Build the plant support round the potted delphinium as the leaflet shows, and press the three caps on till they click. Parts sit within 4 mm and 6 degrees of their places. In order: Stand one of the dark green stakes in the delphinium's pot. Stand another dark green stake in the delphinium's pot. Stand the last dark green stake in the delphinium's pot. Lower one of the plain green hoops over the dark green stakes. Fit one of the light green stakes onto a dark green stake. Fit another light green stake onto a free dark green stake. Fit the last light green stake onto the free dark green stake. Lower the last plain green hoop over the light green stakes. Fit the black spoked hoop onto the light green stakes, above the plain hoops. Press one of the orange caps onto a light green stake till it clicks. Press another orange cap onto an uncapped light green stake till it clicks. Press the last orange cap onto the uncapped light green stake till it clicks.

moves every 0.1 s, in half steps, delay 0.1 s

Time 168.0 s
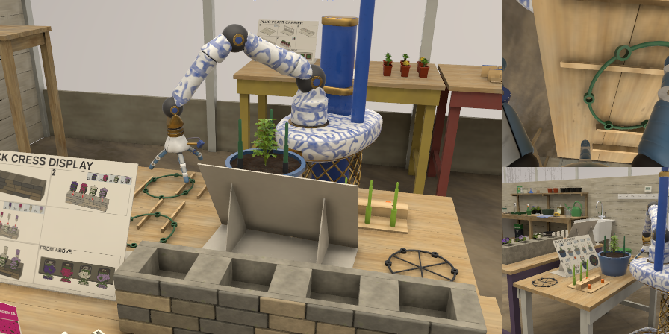C523 R434687681504600504435506424142t500391627i596555629m405555629e486565696

R503514499
R505504498
R512500496
R519500497
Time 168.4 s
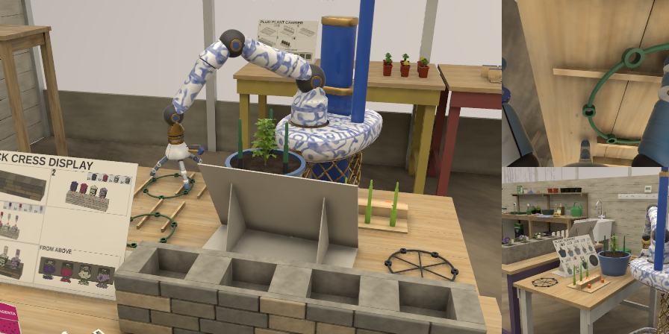C523 R435691681504600504435506424142t500391627i596555629m405555629e485567695

R524500495
R524500495
R525500493
R524500495
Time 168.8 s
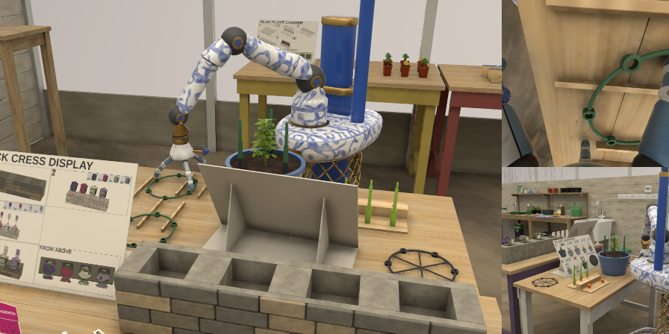C523 R440691680504600504435506424142t500391627i596555629m405555629e487565694

R519498497
R512500496
R507500499500500500500
R503500499
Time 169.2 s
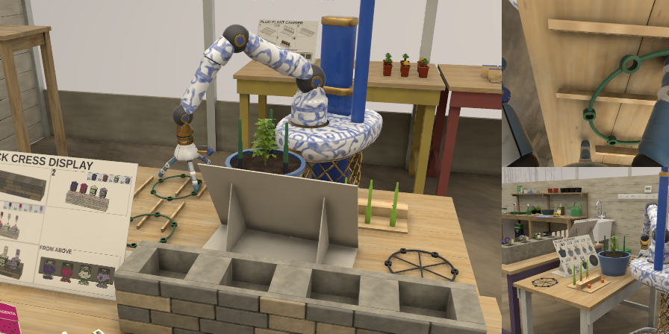C523 R444691679504600504435506424142t500391627i596555629m405555629e488563693

R497498501
R493494501
R493482501
R495474502
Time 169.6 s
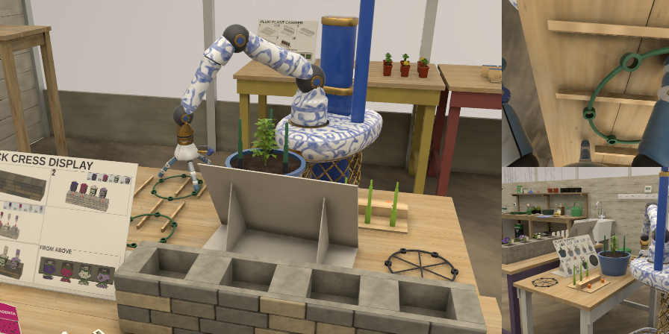C523 R443691679504600504435506424142t500391627i596555629m405555629e488563693

R497480501
hold
hold
hold
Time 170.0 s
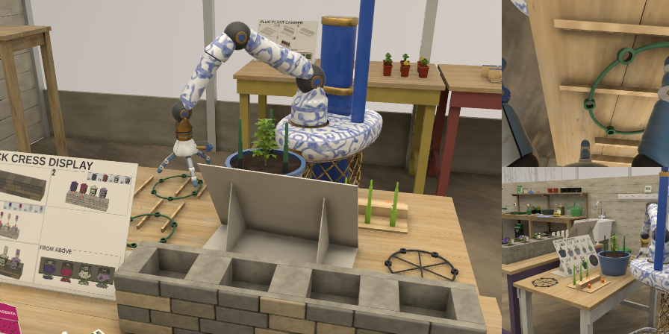C523 R442687679504600504435506424142t500391627i596555629m405555629e489561694

R500486500
R500472500
R499456493
R494448482
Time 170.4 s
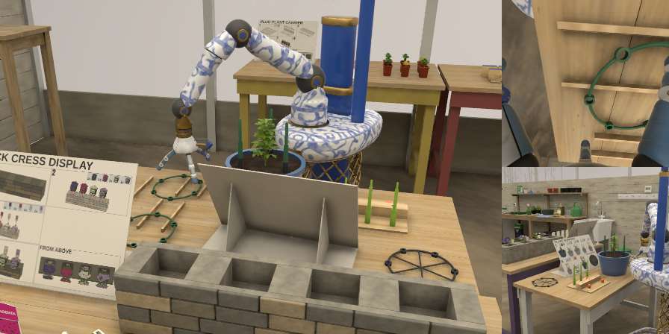C523 R442682679504600504435506424142t500391627i596555629m405555629e491558694

R487450462500498500500
R481462445
R476476432
R476490427500498500500
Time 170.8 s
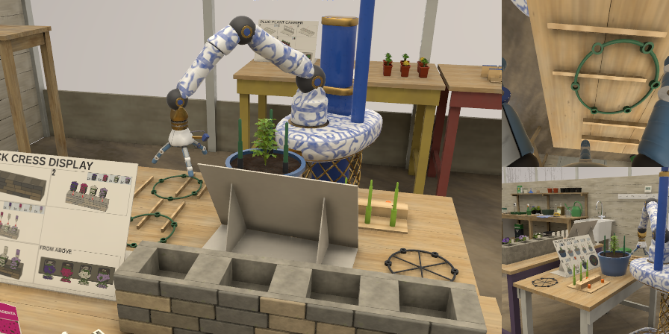C523 R439674670504600504436506423142t500391627i596555629m405555629e493556692

R479506435
R483518452
R490524472
R496526488
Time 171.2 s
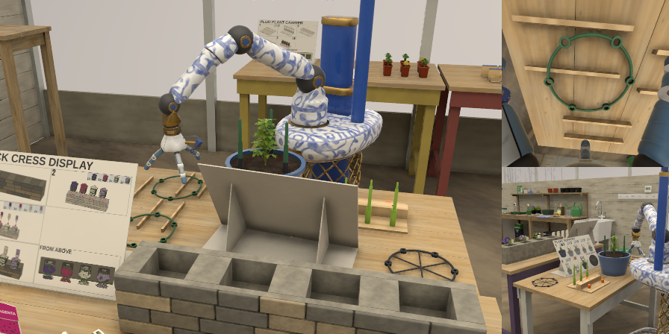C523 R435677658504600505437506423142t500391627i596555629m405555629e491565685

R499518497
R500506500
hold
hold
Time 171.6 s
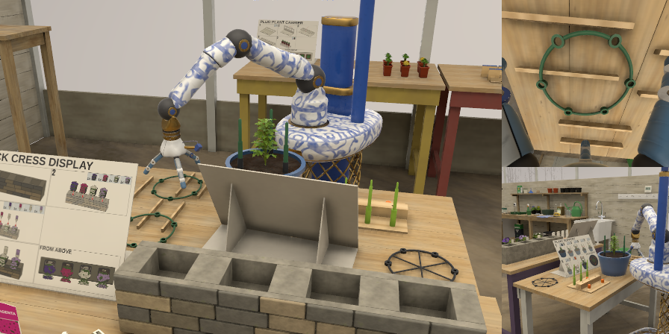C523 R435679657504600504437506423142t500391627i596555629m405555629e490566684

hold
R500510500t500505504i495497504m505497504
R498520499503498499500
R499526497m505497503
R499526497503500499500t500505504i497499501m504497503
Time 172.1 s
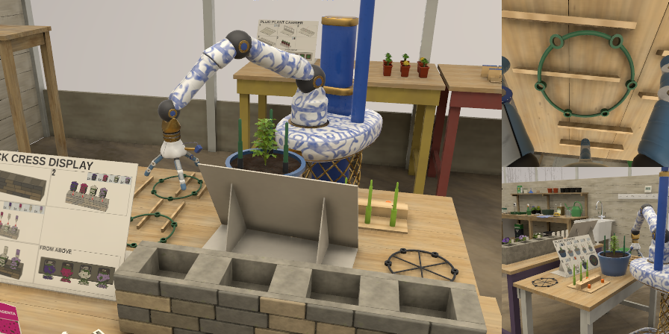C523 R434682657504600505437507422142t500395631i592553632m409553632e489569683

R500532500i497499501m503498502
R502536501i497499501
R504534502t500503502i498499502m505498503
R502526501t500500501i499499500m501500500
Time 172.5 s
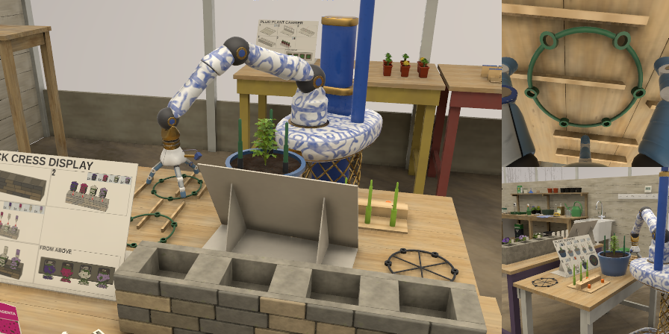C523 R435689657505600506437508423142t500399634i588551634m412550634e488574682

R499514502t500499500
Rt500499499
Rm499501499
R502502501501500498500
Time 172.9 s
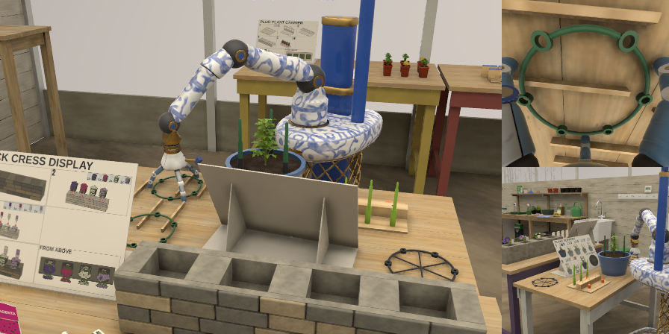C523 R435691657504600506437507423142t500399634i588550634m413550634e487575682

hold
Rt500503502i497499502m502499502
R500498500500500500500t500504503i495497504m505497504
R500494500497500501500t500504503
R502496501497500501500t500503503m504498503
Rt500503503i496498504m504498504
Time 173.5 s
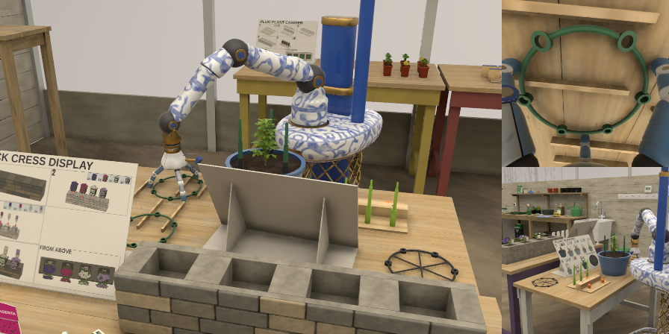C523 R435690657504600505437506423142t500403636i585549636m415549636e487574682

R500500500t500504503i496498503m504498503
Rt500505504i496498504m505498504
Rt500505503i494497504m506497504
Rt500500499i499499501m503498502
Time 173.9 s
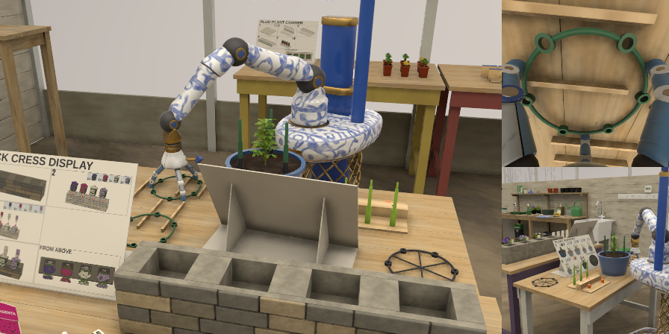C523 R435690657503600504437505423142t500406640i583548639m417548638e487573683

Rt500503501i494496503m506497503
Rt500506503i490494505m510494505
R502500501t500508504i488493506m512493506
R502498501
R500492500
R500486500
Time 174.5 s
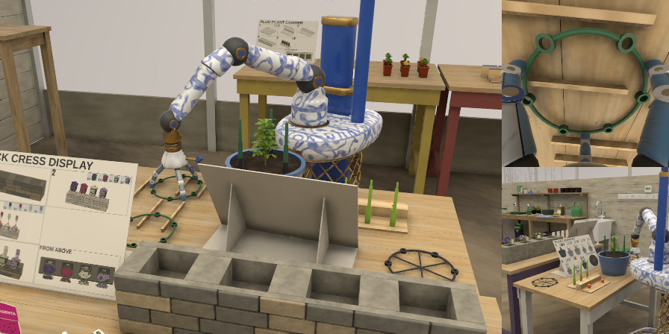C523 R435690657503600504437505423142t500407640i581547639m419547639e488573683

R500482500m510494505
R500480500
R500486500
hold
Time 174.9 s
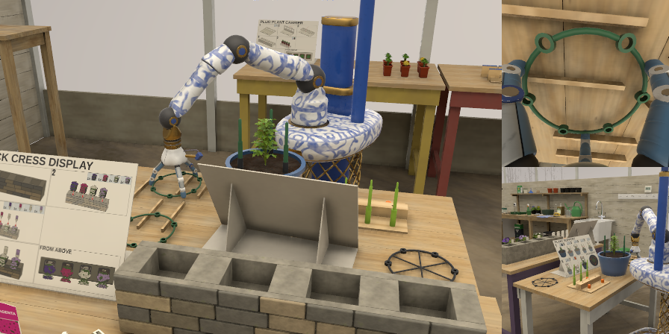C523 R435686657503600504437505423142t500407640i581547639m419547639e489570683

R500498500
hold
R500496500
R500484500
R502464501
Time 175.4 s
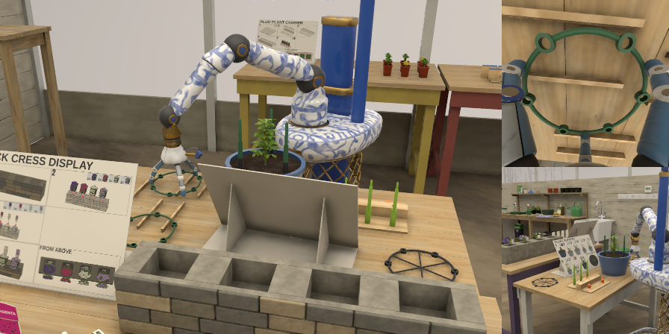C523 R435685657504600504437506423142t500407640i581547639m419547639e489570683

R502442501
R504424500
R510406497
R517394496500500500500
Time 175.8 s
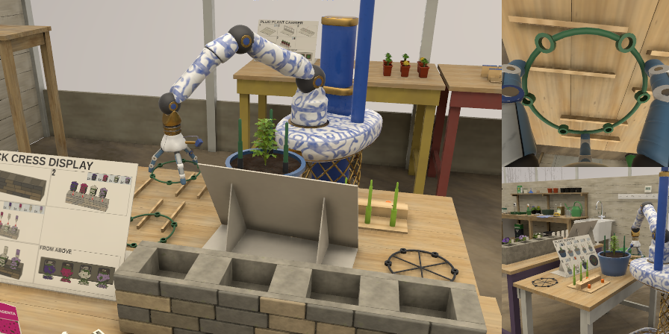C523 R436669657503600504437505423142t500407640i581547639m419547639e494560686

R522390494
R527390492500502500500
R533390488
R538392485498502499500
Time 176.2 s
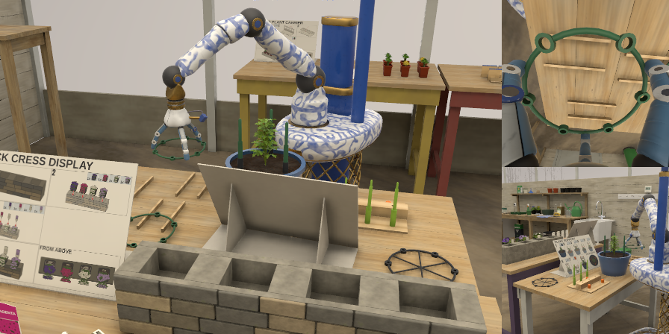C523 R441646655502600503436504423142t500407640i581547639m419547639e504546689

R545396484
R552400484
R560404481500502500500
R567410478
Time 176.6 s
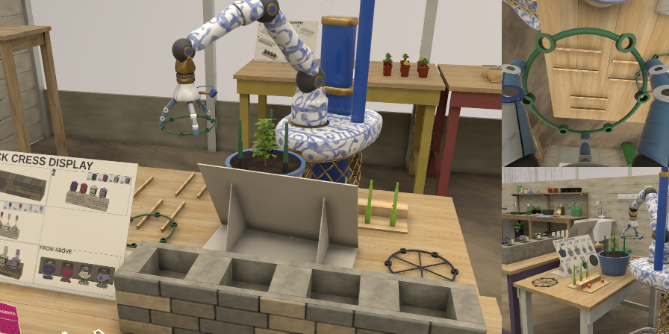C523 R450627652502600502435503424142t500407640i581547639m419547639e513538691

R574416476498502499500
R580424472498502499500
R586432470498502499500
R593440469498504499500
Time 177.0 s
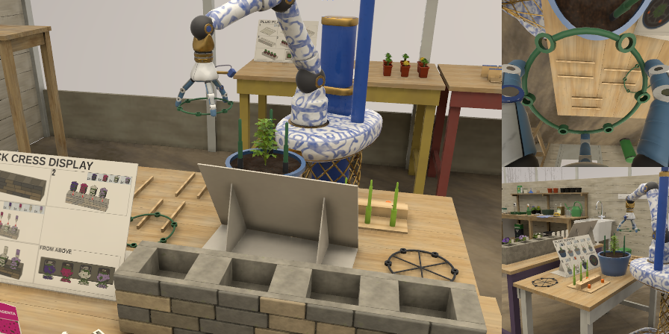C523 R468609646500600500434500425142t500407640i581547639m419547639e529528697

R597450468t501508504m509494505
R601460465498502499500
R603474464498502499500
R608486464498504499500
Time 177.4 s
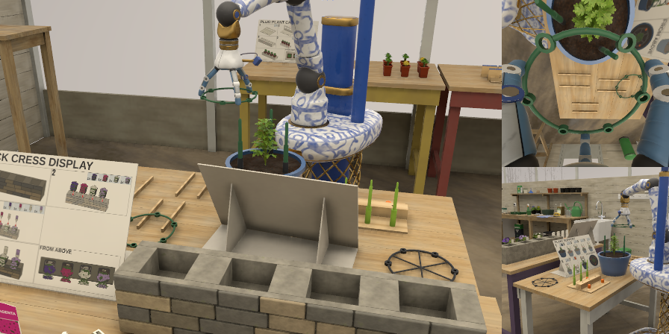C523 R486600639500600499432499426142t500407640i581547639m419546639e538525700

R605502465498504499500
R598518467497502501500
R578538473497502501500
R556548480
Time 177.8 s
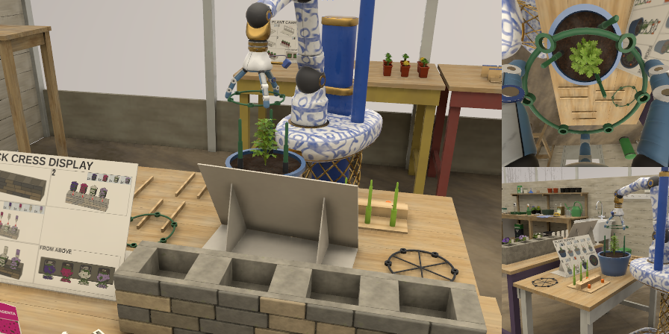C523 R507602632498600497431497428142t500407640i581547639m419546639e547522703

R531548489
R512540496
R502522501
hold
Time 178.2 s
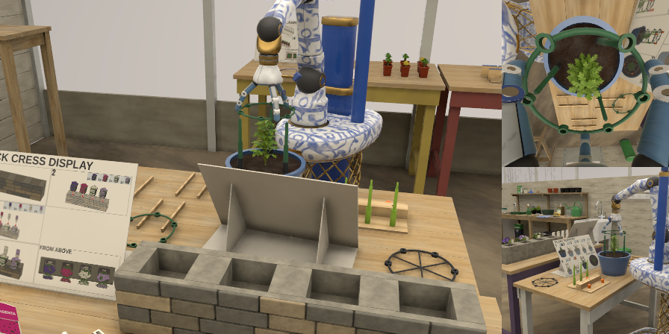C523 R513612630499600497430497428142t500407640i581547639m419546639e547523702

hold
hold
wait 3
R498504499
R496508498
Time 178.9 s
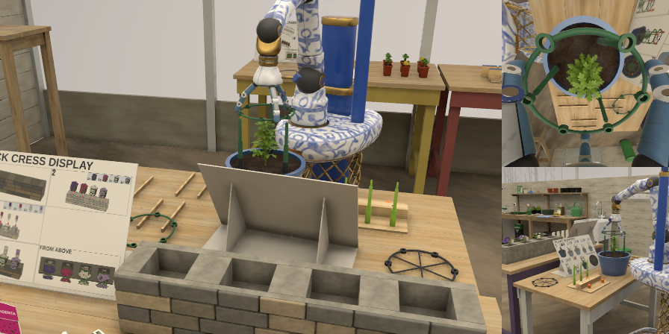C523 R513612630499600497430497428142t500407640i581547639m419546639e547523702

R496512498
R498512499
R500514500
R500518500
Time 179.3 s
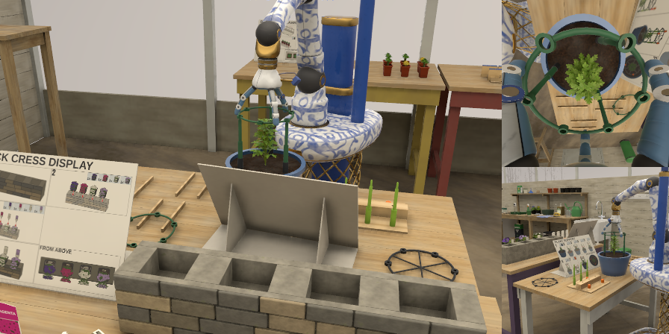C523 R512615629499600497430497428142t500407640i581547639m419546639e546523701

R500522500
R500528500
R500536500
R500544500
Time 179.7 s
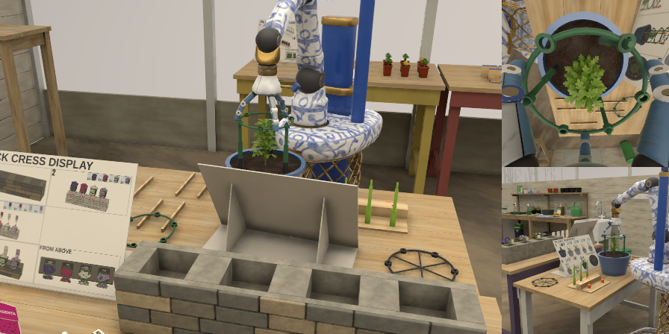C523 R512621629499600497430497428142t500407640i581547639m419546639e545524699

R500546500
R500544500
R500536500500500500500
R500526500
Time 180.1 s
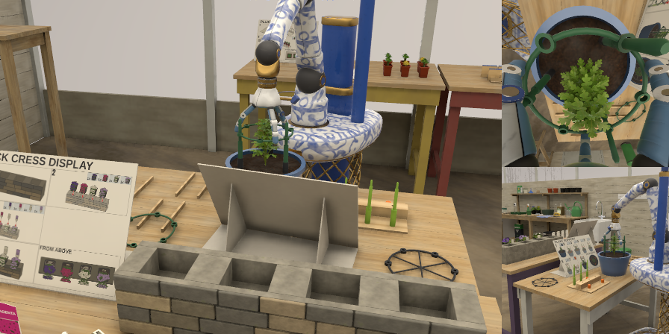C523 R512629629499600497430497428142t500407640i581547639m419546639e543525696

R500518500t501508504i490493506m508495505
R500512500
hold
hold
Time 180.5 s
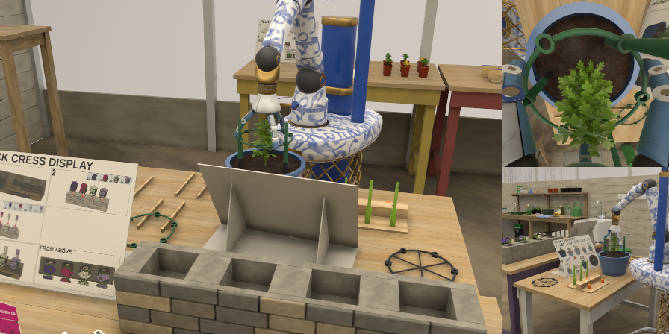C523 R512633629499600497430497428142t500408640i581547640m418547639e541526694

hold
Rt500504502i495497503m504497503
R500498500t500501500i500500499m501500500
R499496502t500499499i501500499m499500499
R499494502t500498499i501501499m499501499
R500490500t500498498i502501499m498501498
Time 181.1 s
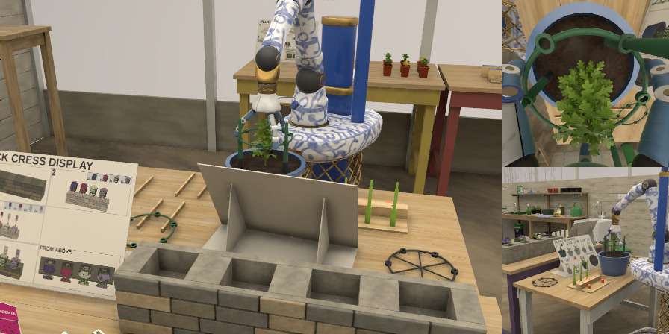C523 R512632630499600497430497428142t500406639i583548638m417548638e542525694

R500482500t500497498i502501498m497501498
R502470501t500492493i507504494m493504494
R502462501t500490491i509505493m491505493
R500474500
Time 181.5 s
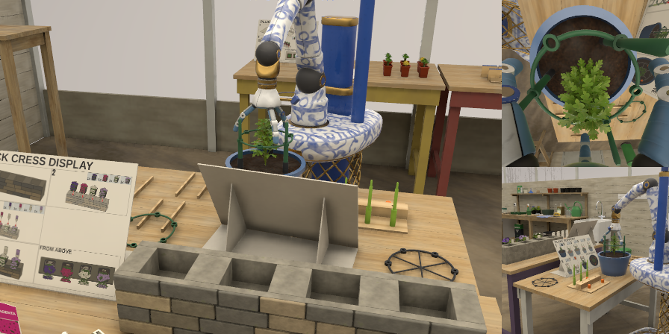C523 R512628630499600497430497428142t500401635i586550635m413550635e543525696

Rm496503497
Rt500498499
R500498500
R500496500t500502503i497498502m503498502
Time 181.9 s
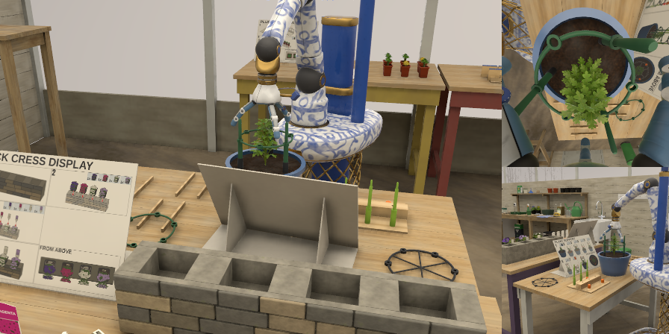C523 R512626630499600497430497428142t500394629i592553631m407553631e544524697

R500484500t500508507i492495506m509495506
R500470500t500513510i489494508m511494508
R500452500t500513510i490494508m511494508
R500440500t500512508i491495507m510494508
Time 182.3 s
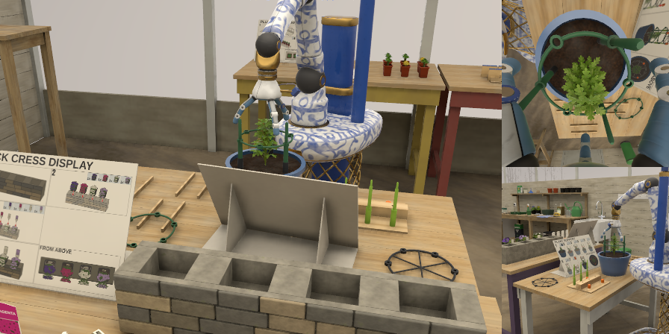C523 R512621630499600497430497428142t500403637i584548637m416549637e544524698

R503430499t500511507i489494508m510494508
R505428498503496499500t500510505i489494506m509494506
R516436492503490499500t500508503i489494504m511494504
R531448482502486501500t500507502i490494502m511494502
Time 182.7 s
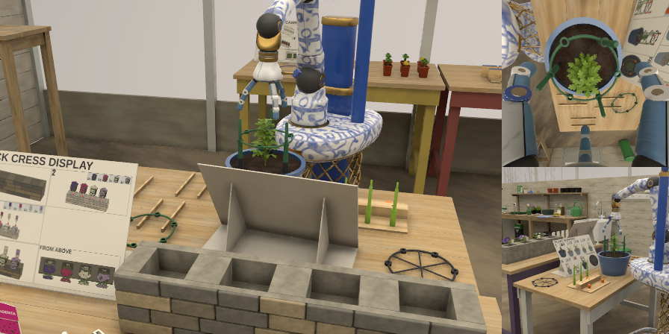C523 R514605629499600498433498426142t500418646i570541646m429541646e548522702

R553468472502484501500t500505501i490494501m510495501
R571488464501482498500t500504500i489494500m510494500
R583508456501480498500t500505500i490494500m510494500
R589518452501480498500t500509500i490494500m510494500
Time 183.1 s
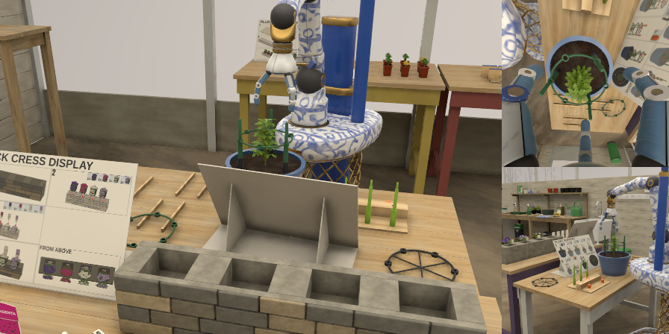C523 R528602621499600498443498418123t500425647i557533647m442534647e549523700

R591526451502482501500t500510500i490494500m510494500
R591532451500482500500t500510500i490494500m510494500
R589536452501482498500t500508500i490494500m510494500
R585542455501484498500t500508500i490494500m510494500
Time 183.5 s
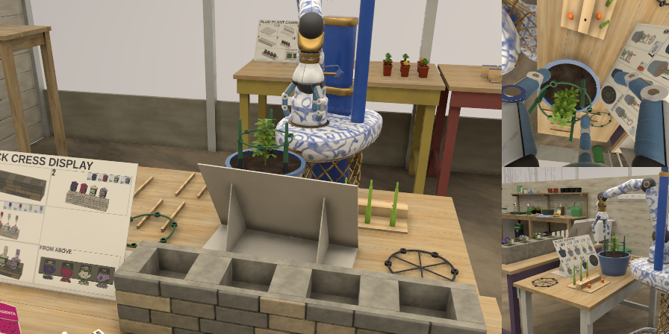C523 R544607612499600499453499412100t500436647i547527647m452528647e549525693

R585548455499484497500t500509500i490494500m510494500
R583552456498484499500t500510500i490494500m510494500
R575562459500484500500t500510500i490494500m510494500
R565574464500484500500t500509500i489494500m511494500
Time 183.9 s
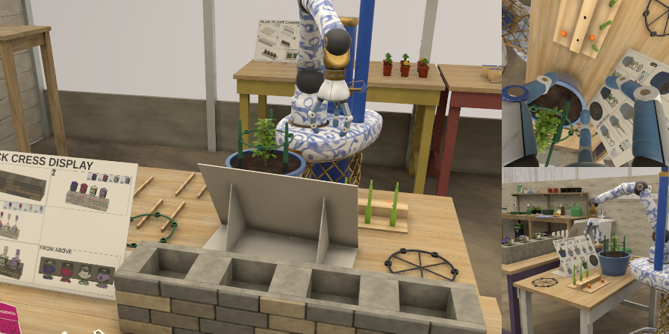C523 R562618602499600500464500407075t500447647i536521647m464521647e551529681

R550584473499484497500t500510500i489494500m511494500
R535590482499486497500t500512500i494497500m509495500
R520588489498492499500t500512500i495497500m505497500
R509578495t500513500i497498500m503498500
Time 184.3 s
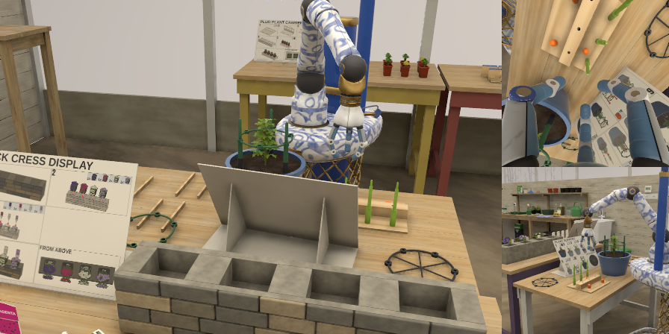C523 R572638597500600501474501403047t500462647i525515647m476514647e553538667

R501558498t500510500i499499500
R497540501t500504499i493496498m506496498
R498520499t500503500i499500500m501500500
R500506500t500503499i497498499m503499499
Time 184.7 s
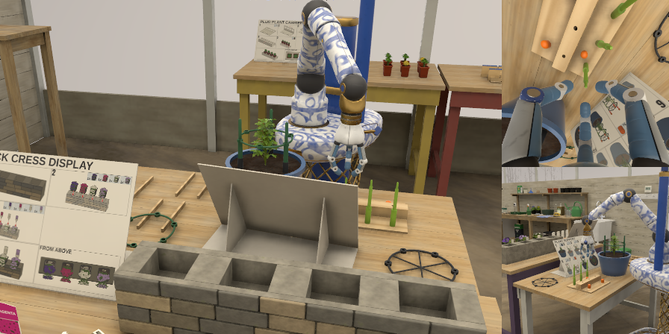C523 R572647597500600501474501403035t500470647i521512646m480512646e553541663

Rt500508498i494497498m506497498
Rt500501500i501500500m499500500
Rt500500501i503502501m497502501
hold
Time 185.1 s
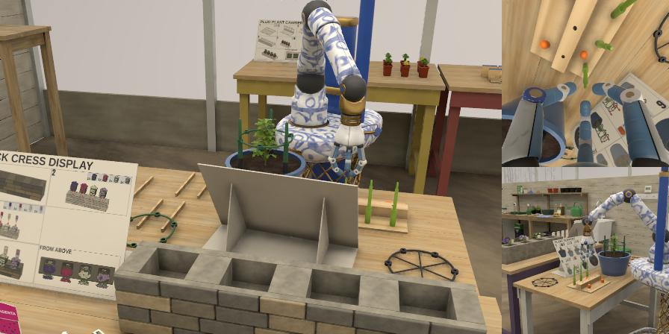C523 R572647597500600500474500403029t500475646i519511645m482511645e553541663

R499502502t500502500i499499501m501499501
R498516499t500506500i496498500m504498500
R499534497m504497500
R499550497t500505500i495497500m505497500e493522475
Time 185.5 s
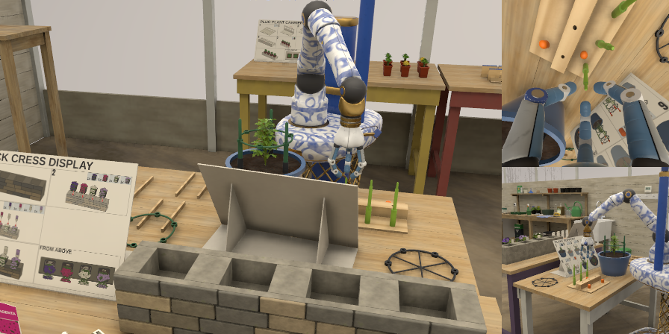C523 R572651596500600500474500403027t500478647i519511646m482511647e553543662

R500558500t500506500m504497500
R500554500t500505500i496498500m504497500
R500544500t500505500i495497500m505497500
R499524502t500505500m505498500
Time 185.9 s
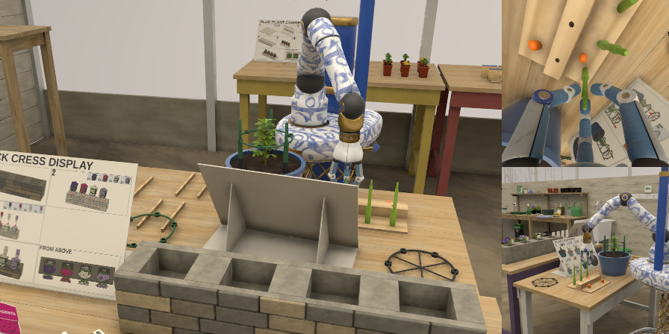C523 R572661596500600501474501403017t500484647i515509647m485508647e552547657

Rt500505500i496497500m505498500
Rt500505500i495497500m505497500
Rt500506500i495497500m505497500
Rt500501499i499499499m501499499
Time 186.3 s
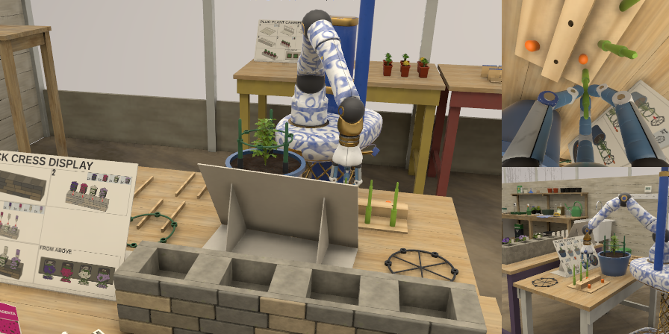C523 R572663597500600500474500403007t500489648i511506648m491506648e552548656

Rt500506496i493496495m507496495
R500498500t500510494i487492491m513492491
R500484500t500514493i483490489m517490489
R500468500t500513493m516491490
